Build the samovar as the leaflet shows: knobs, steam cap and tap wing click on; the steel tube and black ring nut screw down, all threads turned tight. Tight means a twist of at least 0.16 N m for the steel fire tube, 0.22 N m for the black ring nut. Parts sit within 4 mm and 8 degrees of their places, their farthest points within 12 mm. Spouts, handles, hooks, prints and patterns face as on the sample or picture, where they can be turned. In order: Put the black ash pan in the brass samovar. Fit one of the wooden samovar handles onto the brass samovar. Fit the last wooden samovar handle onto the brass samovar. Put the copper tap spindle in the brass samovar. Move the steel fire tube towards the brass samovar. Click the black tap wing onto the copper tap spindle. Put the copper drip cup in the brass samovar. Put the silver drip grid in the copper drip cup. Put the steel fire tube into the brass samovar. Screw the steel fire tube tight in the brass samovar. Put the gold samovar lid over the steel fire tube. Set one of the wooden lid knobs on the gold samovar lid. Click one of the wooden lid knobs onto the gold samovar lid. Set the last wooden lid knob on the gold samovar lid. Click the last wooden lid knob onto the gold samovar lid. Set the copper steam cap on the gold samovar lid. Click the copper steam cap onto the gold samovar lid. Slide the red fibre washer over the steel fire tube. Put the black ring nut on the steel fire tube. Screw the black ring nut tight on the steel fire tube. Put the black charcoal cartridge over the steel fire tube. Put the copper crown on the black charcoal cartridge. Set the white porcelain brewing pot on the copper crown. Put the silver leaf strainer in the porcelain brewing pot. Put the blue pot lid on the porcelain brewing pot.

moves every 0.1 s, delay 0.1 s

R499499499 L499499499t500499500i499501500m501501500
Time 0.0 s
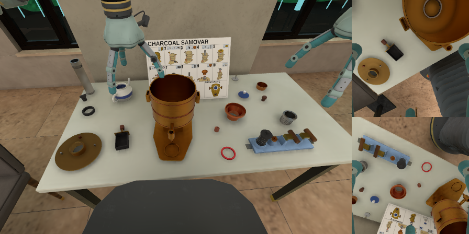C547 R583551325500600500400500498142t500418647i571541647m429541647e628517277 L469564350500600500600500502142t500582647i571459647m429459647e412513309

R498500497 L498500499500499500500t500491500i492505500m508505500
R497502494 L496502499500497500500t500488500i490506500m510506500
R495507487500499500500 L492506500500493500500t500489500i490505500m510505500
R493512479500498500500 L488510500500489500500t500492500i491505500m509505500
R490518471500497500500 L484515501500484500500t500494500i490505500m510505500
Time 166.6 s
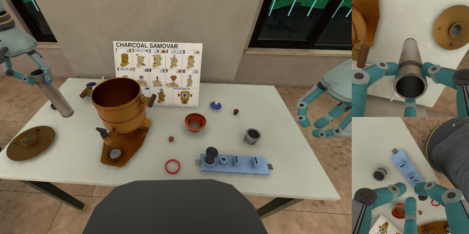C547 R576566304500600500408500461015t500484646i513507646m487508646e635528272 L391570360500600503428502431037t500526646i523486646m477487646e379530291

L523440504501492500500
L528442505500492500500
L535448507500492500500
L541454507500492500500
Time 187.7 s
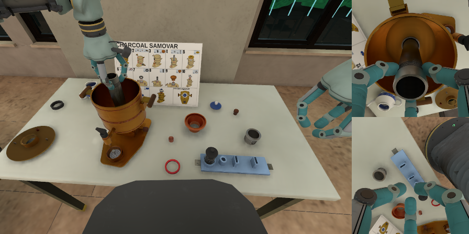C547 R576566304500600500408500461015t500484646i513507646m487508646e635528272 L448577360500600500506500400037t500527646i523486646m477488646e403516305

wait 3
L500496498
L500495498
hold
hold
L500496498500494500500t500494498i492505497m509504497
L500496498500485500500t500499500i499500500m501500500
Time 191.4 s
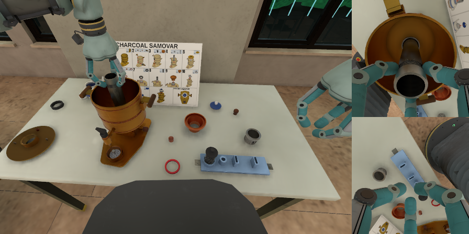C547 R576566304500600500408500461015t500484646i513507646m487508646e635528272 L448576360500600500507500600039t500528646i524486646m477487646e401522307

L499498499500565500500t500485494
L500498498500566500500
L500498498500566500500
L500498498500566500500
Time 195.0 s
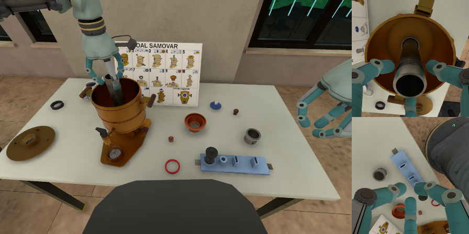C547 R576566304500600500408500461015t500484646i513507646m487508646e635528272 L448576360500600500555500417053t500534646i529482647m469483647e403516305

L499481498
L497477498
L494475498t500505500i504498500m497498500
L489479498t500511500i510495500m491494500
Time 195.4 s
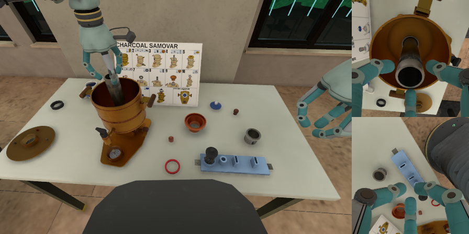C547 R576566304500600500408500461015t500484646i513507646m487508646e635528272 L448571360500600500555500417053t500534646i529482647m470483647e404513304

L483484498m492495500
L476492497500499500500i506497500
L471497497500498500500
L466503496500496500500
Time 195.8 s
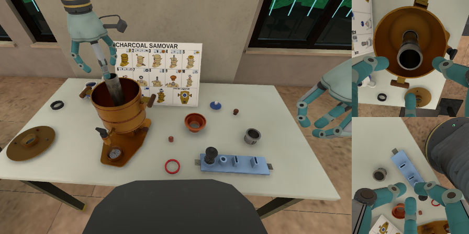C547 R576566304500600500408500461015t500484646i513507646m487508646e635528272 L443564360500600500555500417071t500544646i538478647m463479647e402510301

L463508497500494500500
L458513496500492500500
L453518497500490500500
L447523496500488500500
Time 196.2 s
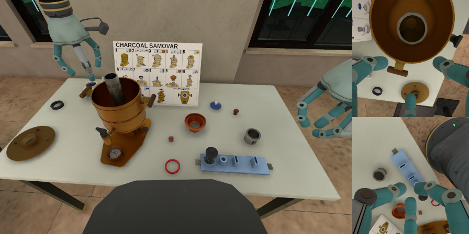C547 R576566304500600500408500461015t500484646i513507646m487508646e635528272 L429566359500600500561500421073t500545646i539478647m462478647e395512297

L444527496500487500500
L443530496500487500500
L444533496500487500500
L446536495500487500500
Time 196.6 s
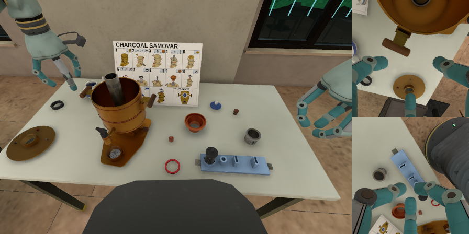C547 R576566304500600500408500461015t500484646i513507646m487508646e635528272 L412575358500600500571500430073t500545646i539478647m462478647e384519292

L447537493500487501500
L448538492501487501500
L448539490501487501500
L448539489500486500500
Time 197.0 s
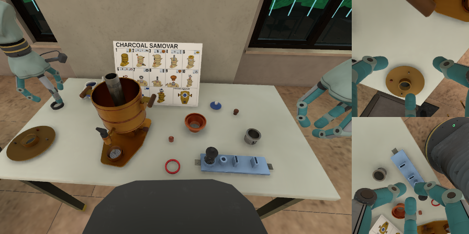C547 R576566304500600500408500461015t500484646i513507646m487508646e635528272 L390590356500600500583500444073t500545646i539478647m462478647e376528286

L449539487500487500500
L450538485500489500500
L450537482501491501500
L450535480500494501500
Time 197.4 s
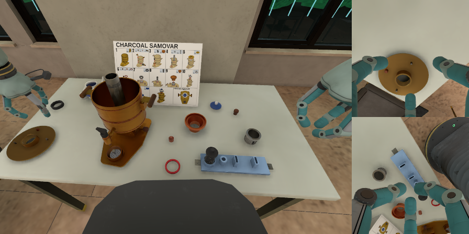C547 R576566305500600500408500461015t500484646i513507646m487508646e635528272 L374603352500600500590500457073t500545646i539478647m462478647e370537281

L453534479
L460532481500499500500
L470528485
L482521490
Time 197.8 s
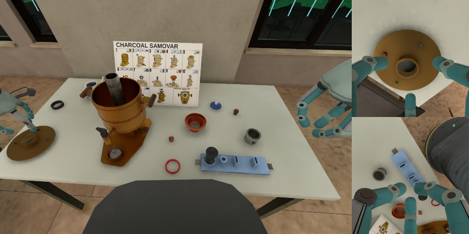C547 R576566305500600500408500461015t500484646i513507646m487508646e635528272 L354618345500600500593500463073t500545646i539478647m462478647e366545277

L491513494
hold
L500501499
hold
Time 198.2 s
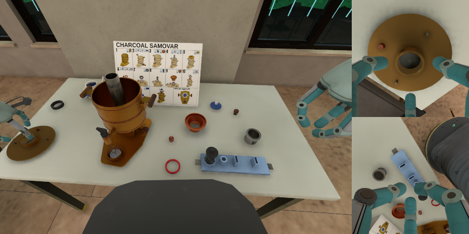C547 R576566305500600500408500461015t500484646i513507646m487508646e635528272 L349625342500600500593500463073t500545646i539478647m462478647e365548276

hold
L501498499
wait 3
L502499500
hold
hold
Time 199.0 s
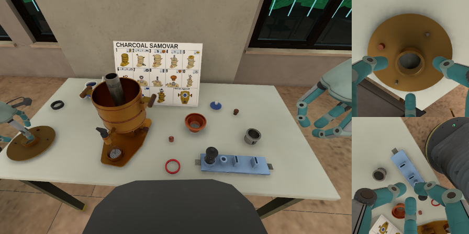C547 R576566305500600500408500461015t500484646i513507646m487508646e635528272 L349625342500600500593500463073t500545646i539478647m462478647e365548276

hold
L500502499
L500507499
L499515499
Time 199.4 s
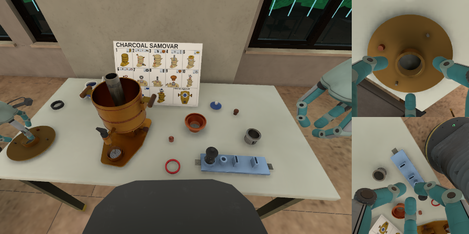C547 R576566305500600500408500461015t500484646i513507646m487508646e635528272 L349626343500600500593500463073t500545646i539478647m462478647e365548276

L499520499
L499522499
L500519499t500496500i496502500m504502500
L501514499t500495500
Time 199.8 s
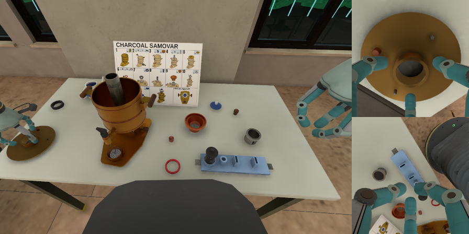C547 R576566305500600500408500461015t500484646i513507646m487508646e635528272 L349633343500600500593500463073t500545646i539478647m462478647e366552277

L501508499t500495500i496503500m505503500
L501503499t500495500i495503500m505503500
Lt500495500m505503500
Lt500495500i495503500m505503500
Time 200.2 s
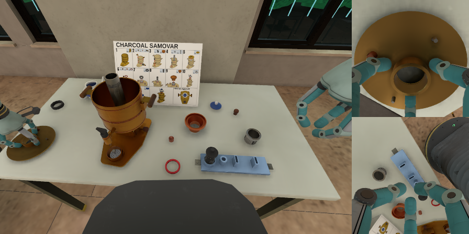C547 R576566305500600500408500461015t500484646i513507646m487508646e635528272 L349637343500600500593500463060t500538646i533481647m467481647e367554278

Lt500495500i495503500m505503500
Lt500495500i495503500m501501500
Lt500501500i498501500
Lt500490497i487507495m514508495
L500499499t500480492i475514488m527516487
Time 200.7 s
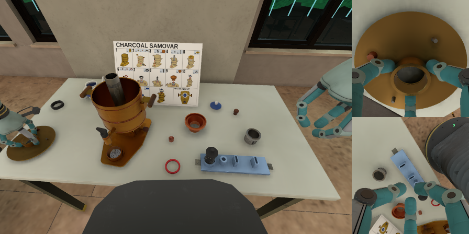C547 R576566305500600500408500461015t500484646i513507646m487508646e635528272 L349637343500600500593500463054t500535647i529483647m469482647e367554278

Lt500472488i467519481m535520480
hold
Lm533520481
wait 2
L501495499
L501492499501499500500
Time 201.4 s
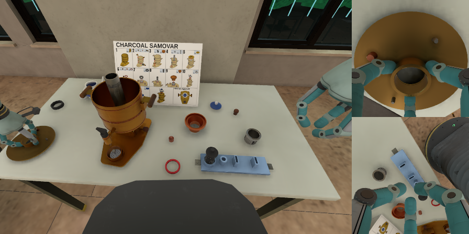C547 R576566305500600500408500461015t500484646i513507646m487508646e635528272 L349637343500600500593500463049t500533646i528484646m472483646e367554278

L502485499501496500500
L503477499501492500500
L505469500500487500500
L507463500500483500500
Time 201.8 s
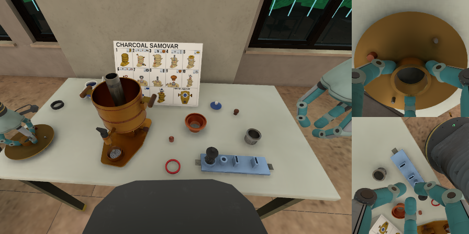C547 R576566304500600500408500461015t500484646i513507646m487508646e635528272 L349633342500600501594500467049t500533646i528484646m472483646e366552277

L511461501500480500500
L514461502500479500500m532522481
L517463502500478500500
L519464502500478500500
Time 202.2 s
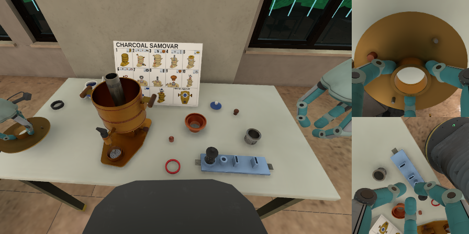C547 R576566305500600500408500461015t500484646i513507646m487508646e635528272 L352621343500600501600500490049t500533646i527484646m472483646e365547275

L522465502500478500500
L523466502500478500500
L526467501500478499500
L526469500500478499500
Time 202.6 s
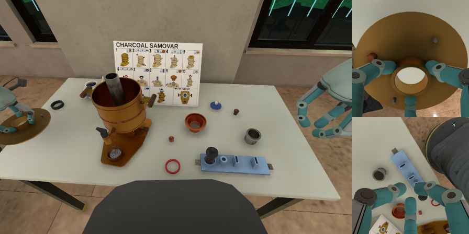C547 R576566305500600500408500461015t500484646i513507646m487508646e635528272 L359609344500600501598500518049t500533646i527484646m471484646e365542274

L527470499500478500500
L527470498500478500500
L529470497500478500500
L529471496500478500500
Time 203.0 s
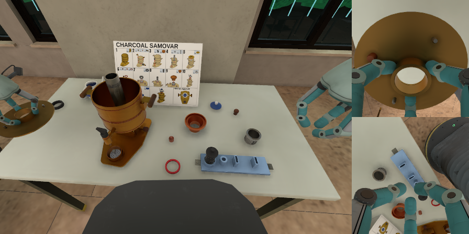C547 R576566305500600500408500461015t500484646i513507646m487508646e635528272 L367600345500600501591500542049t500533646i527484646m471484646e366537273

L529471495500478500500
L529471494500477499500
L529471493500477499500
L529472493499478499500e506486504
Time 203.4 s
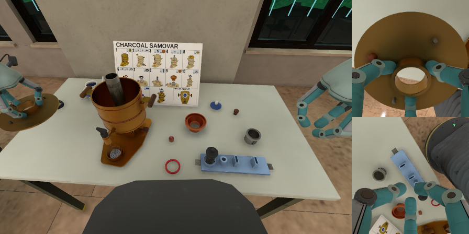C547 R576566305500600500408500461015t500484646i513507646m487508646e635528272 L379589343500600501573500568049t500533646i527484646m471484646e366534273

L529473493499478500500e507485505
L529473493500478500500
L530473494500478500500
L530474495500478500500
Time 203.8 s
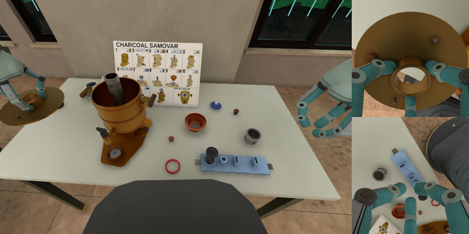C547 R576566305500600500408500461015t500484646i513507646m487508646e635528272 L389580341500600500552500586049t500533646i527484646m471484646e368529274

L531475497500478500500
L532476498500478500500
L532477500500478500500
L533478502500478500500
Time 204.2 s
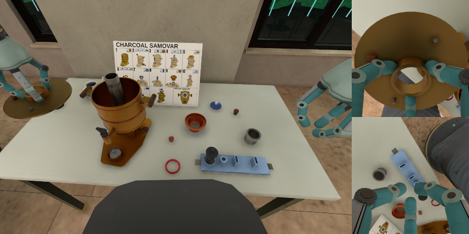C547 R576566305500600500408500461015t500484646i513507646m487508646e635528272 L400572340500600500526500597049t500533646i527484646m471484646e371525277

L533480504500478500500
L534481506500478499500
L534483509500477499500
L534484510500477500500
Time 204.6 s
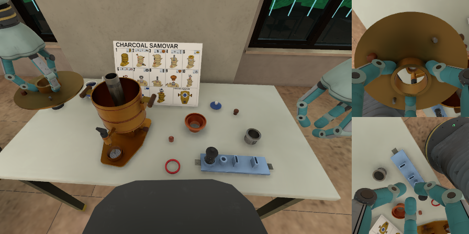C547 R576566305500600500408500461015t500484646i513507646m487508646e635528272 L412565342500600500498500600049t500533646i527484646m471484646e376521283

L534486512500478500500
L534487513500478500500
L534489514500478500500i470519483
L534490515500478500500
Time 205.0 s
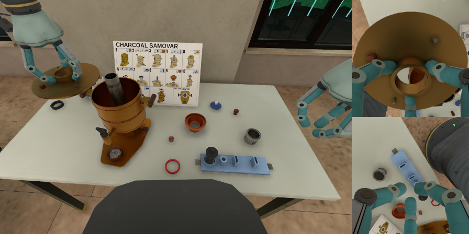C547 R576566304500600500408500461015t500484646i513507646m487508646e635528272 L424560347500600500470500595049t500533646i527484646m471484646e384517291

L533492516500478500500
L533494517501478500500
L532498517501479500500
L530501517501480500500
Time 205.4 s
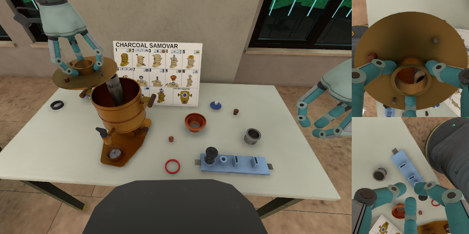C547 R576566304500600500408500461015t500484646i513507646m487508646e635528272 L437558353500600500445500583049t500533646i527484646m471484646e394516299

L525506515500483500500
L519508511500486500500
L511509506500492499500
L505506502501496499500
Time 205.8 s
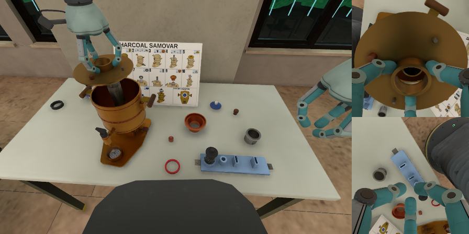C547 R576566304500600500408500461015t500484646i513507646m487508646e635528272 L446561359499600500427500569049t500533646i527484646m471484646e403517306

L501503500
hold
hold
hold
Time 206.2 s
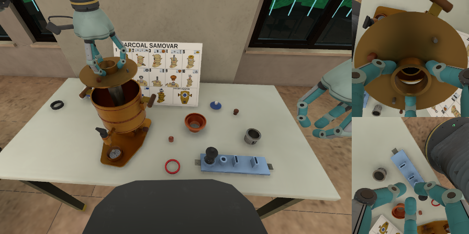C547 R576566304500600500408500461015t500484646i513507646m487508646e635528272 L448563360500600500425500566049t500533646i527484646m471484646e403519307

hold
hold
L498498498
hold
L498498498
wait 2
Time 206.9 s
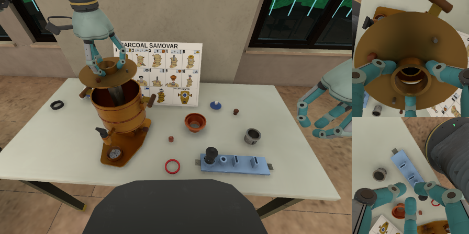C547 R576566304500600500408500461015t500484646i513507646m487508646e635528272 L448563360500600500425500566049t500533646i527484646m471484646e403519307

hold
L499499498
L499501498500501500500
L499505499500502500500
L500508499500503500500
L500510499
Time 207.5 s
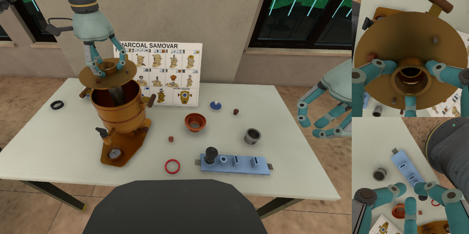C547 R576566304500600500408500461015t500484646i513507646m487508646e635528272 L447564360500600500426500567049t500533646i527484646m471484646e403520307

L499509498
L499506498
L499503498
hold
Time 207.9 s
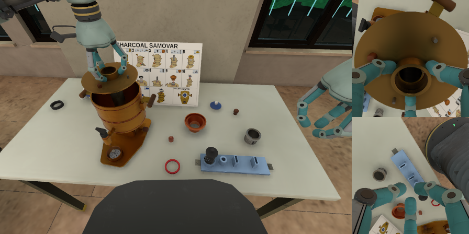C547 R576566304500600500408500461015t500484646i513507646m487508646e635528272 L447568360500600500427500568049t500533646i527484646m471484646e402522307

hold
hold
L500502499
L500508499
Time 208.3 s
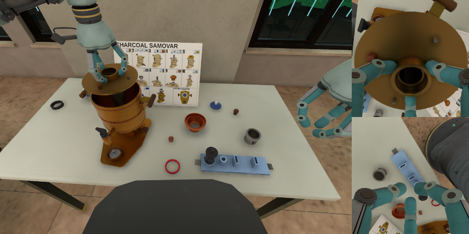C547 R576566304500600500408500461015t500484646i513507646m487508646e635528272 L447569360500600500427500568049t500533646i527484646m471484646e401523307

L500517498
L499523498
L499526498
L499523499
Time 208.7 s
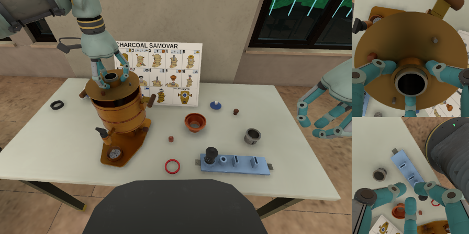C547 R576566304500600500408500461015t500484646i513507646m487508646e635528272 L447576360500600500427500568049t500533646i527484646m471484646e400527308

L499515499
L500507499
L500502498
hold
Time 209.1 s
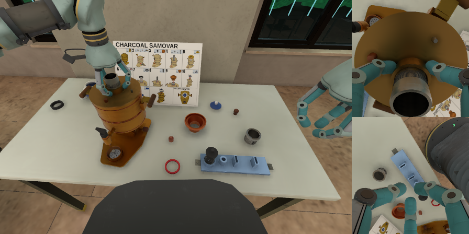C547 R576566304500600500408500461015t500484646i513507646m487508646e635528272 L447582360500600500427500568049t500533646i527484646m471484646e399531309

hold
hold
R499502504t500495500i504503500m496502500 L499500499t499479492i477514489m526517487
R499506511500499500500t500488500i511507500m489506500 L499499499t500493498i492505497m509506497
R499513523500498500500 L499496499t500501500i501500500m499500500
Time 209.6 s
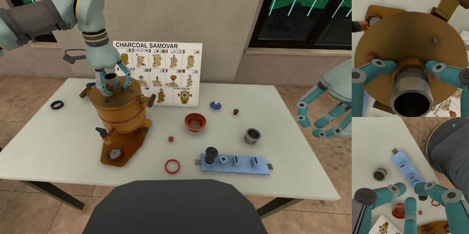C547 R576566305500600500408500461016t500483646i514508646m486508646e635528272 L447582360500600500427500568049t500533646i527484646m471484646e399532309

R499520534500497500500 L499491499t500502500i502499500m498499500
R498527544500496500500t500497500 L499484499t500503500i502499500m498499500
R498531551501495500500 L500477499t500504500i503498500m497498500
R498533554501495500500 L500473499t500505500i507496500m495497500
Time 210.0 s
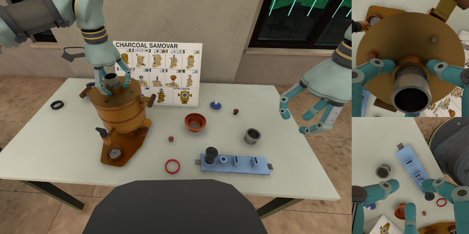C547 R576572314500600500409500459038t500473646i524514646m477514646e632530278 L447581360500600500427500568055t500536646i530483646m468482647e399530309

R499533555501495500500 L500470498i506496500
R499533556501495500500 L498470496t500503500
R498534556501495499500 L497472493m499499500
R498534555501495499500 L494477488
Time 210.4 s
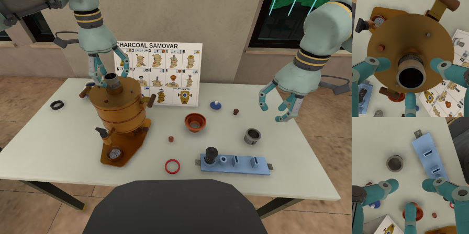C547 R575586336499600500412499452040t500472646i524514646m476514646e627534289 L447570359500600500427500568066t500541646i536479646m464480647e401524307

R498534555501495500500 L492482483
R498533555501496500500 L490487477
R498534555501496500500 L488491472
R498534555501495500500 L486495467
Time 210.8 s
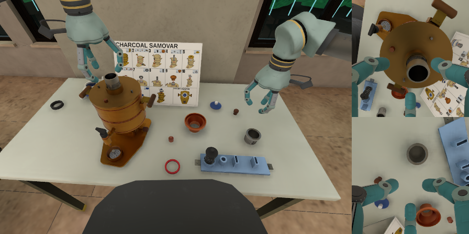C547 R575599357500600499415499447040t500472646i524514646m476514646e617539301 L445563354500600501427500568068t500542646i536479646m464479647e398519303

R498536553501495500500 L484498464
R498536548501495500500 L482499458
R498537541502496500500 L479501453
R499534530502497500500 L477502446
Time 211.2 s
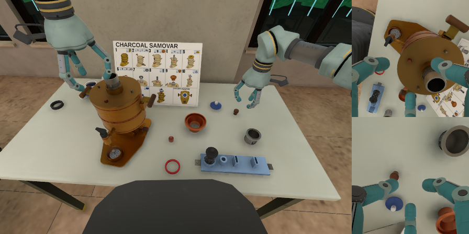C547 R574613376500600499419499442040t500472646i524514646m476514646e603547312 L440562342500600501427499568068t500542646i536479646m464479647e388520296

R499529519 L475503442
R500520509 L474503439
R500512503 L474504440
R500505500 L477504444
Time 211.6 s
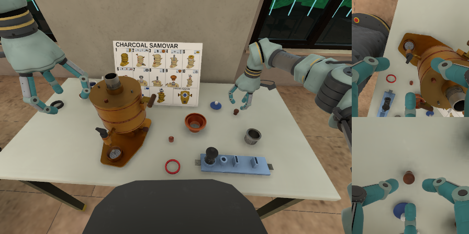C547 R574623385500600500420500440040t500472646i524514646m476514646e594555318 L432563324500600501427499568068t500542646i536479646m464479647e375524282

L480504452
L485503464
L490502476
L496500488
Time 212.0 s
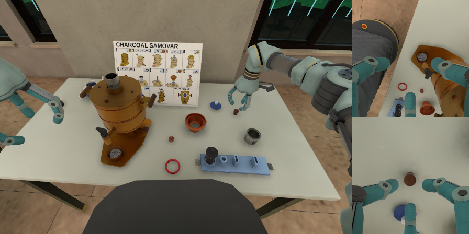C547 R574626386500600500420500440040t500472646i524514646m476514646e594556318 L423566304500600501427499568068t500542646i536479646m464479647e366528269

L499499495
hold
hold
hold
hold
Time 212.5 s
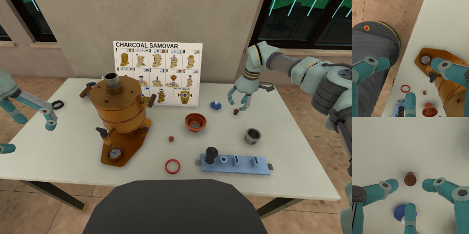C547 R574626386500600500420500440040t500472646i524514646m476514646e594556318 L422566301500600500427500568068t500542646i536479646m464479647e365529267

R501498497 L502499499
hold
hold
L501498499
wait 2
R500503499
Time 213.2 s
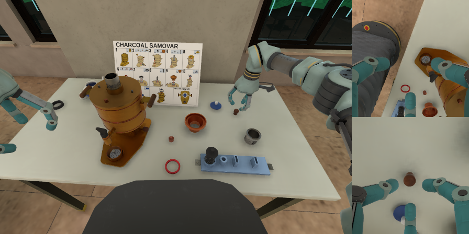C547 R574626385500600500420500440040t500472646i524514646m476514646e594556318 L422566301500600500427500568068t500542646i536479646m464479647e365529267

R500508499
R500516499500499500500
R500520500
R500522500
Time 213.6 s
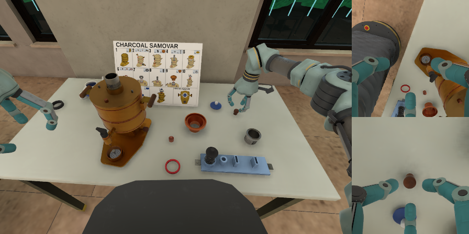C547 R574628386500600500420500440040t500472646i524514646m476514646e594557318 L422566301500600500427500568068t500542646i536479646m464479647e365529267

R500519499500500500500t500504500i497498500m503498500
R500514498i496497500
R500508498t500504500m503498500
R500504499t500504500i496498500m504498500
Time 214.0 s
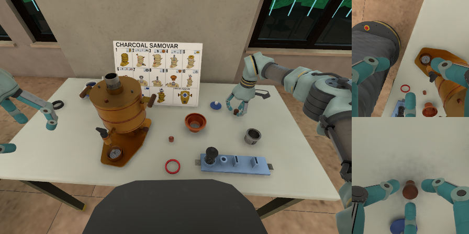C547 R574636386500600500421500439035t500475646i522513646m478513646e592562319 L422566301500600500427500568068t500542646i536479646m464479647e365529267

Rt500504500i496498500
Rt500504500i496498500m504498500
Rt500504500i496498500m504498500
Rt500504500i496498500m504498500
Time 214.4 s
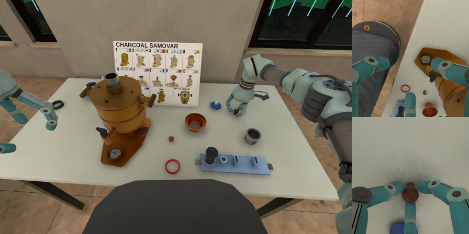C547 R574638386500600500421500439026t500479646i518510647m481511646e591563319 L422566301500600500427500568068t500542646i536479646m464479647e365529267

Rt500504500i496497500m504498500
Rt500501500i499499500m500499500
Rt500505498i493495496m506496497
Rt500510495i487492492m512493493
